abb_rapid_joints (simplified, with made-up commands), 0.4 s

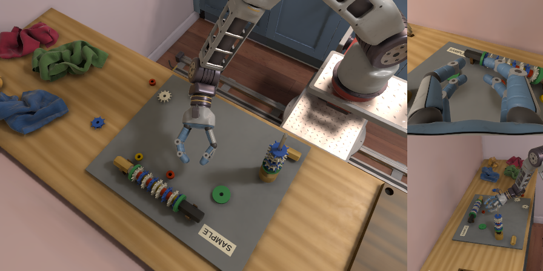R joints 47 43 110 93 61 -61, 840 -280 117, 81 41 -41, 45 -89 0, 32, tips 18 -24 147, 18 24 146, -18 24 146, -18 -24 146. Torso joints 418. Base. Camera 1074 -55 853, -37 -30 -88, -57 82 -4
MoveAbsJ [47.0,43.3,110.1,92.9,61.2,-60.8], v10, fine, tool0;
g_MoveTo 32.4;
Set_thumb [18.4,-24.2,146.6];
Set_index [18.4,24.2,146.1];
Set_middle [-18.4,23.8,146.3];
Set_ring [-18.4,-24.4,146.1];
Set_torso [418.3];
Set_base [0.0,0.0,0.0];

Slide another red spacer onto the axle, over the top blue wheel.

MoveAbsJ [44.1,48.9,106.4,112.4,53.6,-64.9], v300, fine, tool0;
g_MoveTo 33.4;
Set_thumb [18.4,-24.7,146.7];
Set_index [18.4,25.0,146.3];
Set_middle [-18.4,24.6,146.5];
Set_ring [-18.4,-25.1,146.2];
